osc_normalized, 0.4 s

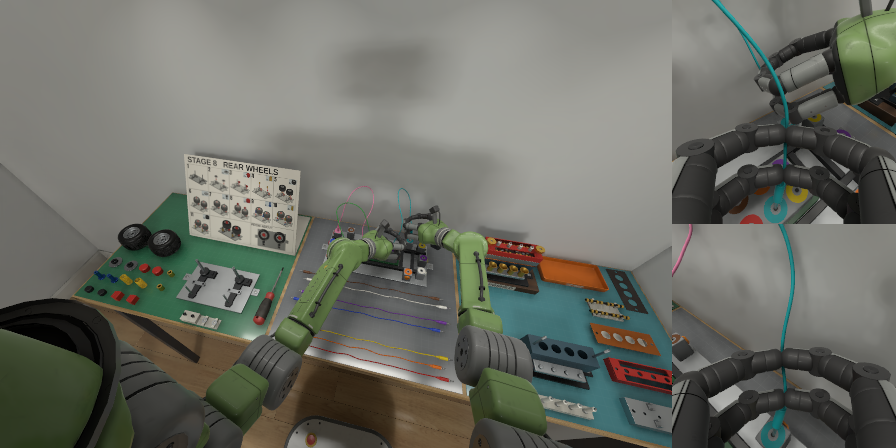R 764 -112 952, 71 53 -47, 60 -80 0, 0, tips 18 -7 132, 18 5 133, -18 6 132, -18 -6 132. L 670 -65 957, 69 -56 -47, -63 -78 0, 0, tips 18 7 132, 18 -6 132, -18 -7 132, -18 7 132. Base. Camera 111 15 1633, 65 14 -75, 21 -98 0

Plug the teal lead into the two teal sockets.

[-0.035, -0.003, -0.024, 0.000, 0.000, 0.000, 1.00, 0.000, 0.000, 0.000, 0.000, 0.000, 0.000, 0.000, 0.000, 0.000, 0.000, 0.000, 0.000, -0.006, 0.016, -0.035, 0.000, 0.000, 0.000, 1.00, 0.000, 0.012, 0.006, 0.000, -0.013, 0.013, 0.000, -0.006, 0.006, 0.000, 0.013, 0.006, 0.000, 0.000, 0.000]
